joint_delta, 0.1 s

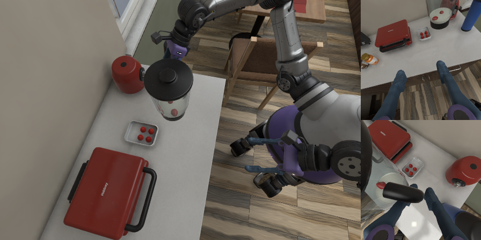R joints 0 135 0 86 -44 58 18, 507 -523 1210, 57 0 -82, -30 -93 -20, 17. L joints 139 13 -100 102 -78 48 -130, 436 -110 1208, 52 -53 -67, -72 -69 -1, 70. Torso joints 183. Camera 658 -131 1725, -18 -34 -92, -85 52 -3

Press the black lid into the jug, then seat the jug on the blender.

R517490472468473516552483 L501502499504498499503500 T501
